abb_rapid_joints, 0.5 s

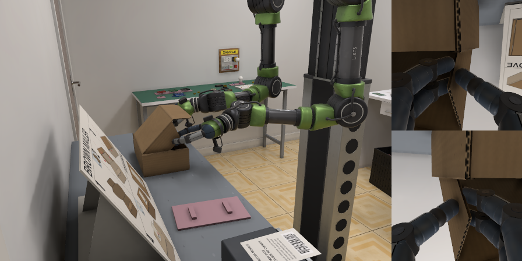R joints -23 -11 106 -74 -48 -29, 592 -107 1037, 92 28 -28, -32 94 -11, 0, tips 0 -5 144, 12 11 148, -12 8 145. L joints -24 -11 105 -75 -49 -29, 592 100 1034, 92 -28 -28, 32 94 12, 0, tips 0 6 145, 12 -11 148, -12 -7 145. Torso joints 733. Base. Camera 842 988 1376, -32 -89 -32, -94 35 -4
T_ROB_R: MoveAbsJ [-22.7,-11.3,106.1,-74.5,-47.8,-29.2], vmax, fine, tool0;
T_ROB_R: g_MoveTo 0.0;
T_ROB_R: Set_thumb [0.0,-5.4,144.1];
T_ROB_R: Set_index [11.5,11.3,147.9];
T_ROB_R: Set_middle [-11.5,7.7,145.4];
T_ROB_L: MoveAbsJ [-23.9,-10.9,105.4,-75.1,-48.8,-29.1], vmax, fine, tool0;
T_ROB_L: g_MoveTo 0.0;
T_ROB_L: Set_thumb [0.0,5.8,144.6];
T_ROB_L: Set_index [11.5,-11.0,148.0];
T_ROB_L: Set_middle [-11.5,-7.4,145.1];
Set_torso [733.0];
Set_base [0.0,0.0,0.0];

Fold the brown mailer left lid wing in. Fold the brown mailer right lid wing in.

T_ROB_R: MoveAbsJ [-22.7,-11.3,106.0,-74.7,-47.7,-28.9], vmax, fine, tool0;
T_ROB_R: Set_thumb [0.0,4.9,139.7];
T_ROB_R: Set_index [11.5,-8.5,137.0];
T_ROB_R: Set_middle [-11.5,1.6,143.2];
T_ROB_L: MoveAbsJ [-23.9,-10.6,105.3,-74.7,-48.8,-29.8], vmax, fine, tool0;
T_ROB_L: Set_thumb [0.0,-6.9,138.6];
T_ROB_L: Set_index [11.5,9.2,137.7];
T_ROB_L: Set_middle [-11.5,-2.8,143.6];
Set_base [-0.2,-0.1,0.0];
